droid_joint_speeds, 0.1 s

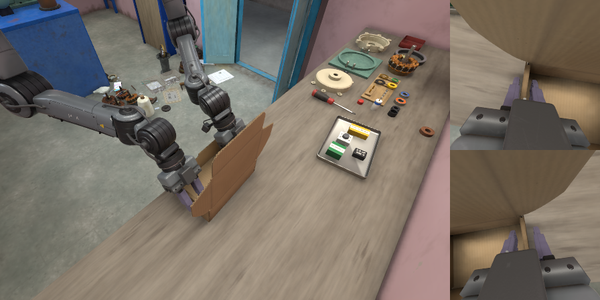R joints 13 4 -30 80 15 -58 12, 588 -106 851, 57 0 -82, 6 -100 5, 35. L joints 13 5 -35 78 23 -57 17, 575 114 829, 57 8 -82, 6 -100 -5, 24. Torso joints 535. Base. Camera 827 -270 1409, -42 48 -77, 74 68 2

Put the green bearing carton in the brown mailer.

[-0.30, 0.05, 0.33, 0.85, -0.23, -0.69, -0.13, 0.50, -0.01, 0.09, -0.05, 0.34, 0.12, -0.29, -0.09, 0.46, 0.000, 0.000, 0.000, 0.00]
